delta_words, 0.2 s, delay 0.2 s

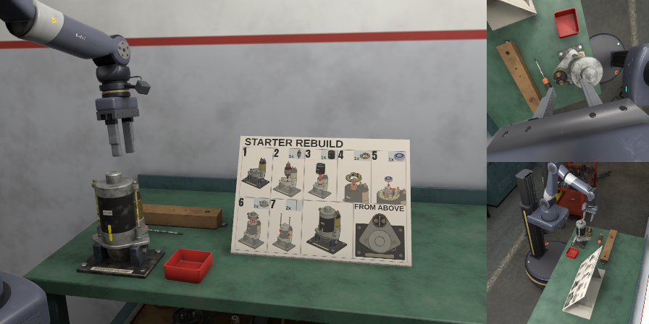R -285 231 951, 7 99 -13, -22 -11 -97, 50. Camera 495, -1 27 96, 100 2 0

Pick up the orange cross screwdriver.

R left 43 down 50 away 65 tipnear 2 ccw 2 tipright 12
